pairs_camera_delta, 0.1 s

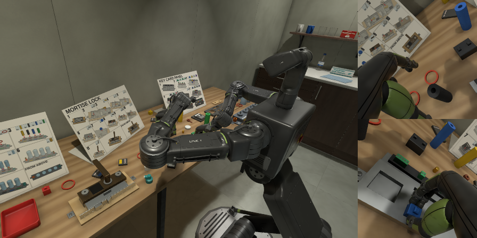R 121 134 1119, -12 87 48, -71 -41 57, 17, tips 15 29 124, 24 61 125, 7 61 125, -10 43 56, -22 42 51. L -63 46 992, -6 86 50, 71 39 -58, 96, tips 15 12 123, 23 -104 125, 7 -106 126, -10 -41 66, -21 -39 60. Base. Camera 703, 7 -86 -50

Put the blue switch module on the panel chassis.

R: position x=+0 y=+0 z=+0 rotation rx=-0.1 ry=+0.0 rz=+0.0 grip=-13 thumb thumb_x=+0 thumb_y=+1 thumb_z=+0 index index_x=+0 index_y=-1 index_z=-1 middle middle_x=+0 middle_y=-1 middle_z=-1 ring ring_x=+0 ring_y=-1 ring_z=+0 little little_x=+0 little_y=+0 little_z=+0 | L: position x=+0 y=+0 z=+0 thumb thumb_x=+0 thumb_y=+0 thumb_z=+0 index index_x=+0 index_y=-2 index_z=+0 middle middle_x=+0 middle_y=+0 middle_z=+0 ring ring_x=+0 ring_y=+0 ring_z=+0 little little_x=+0 little_y=+0 little_z=+0 | base forward=+0 left=+0 turn_left=+0.0
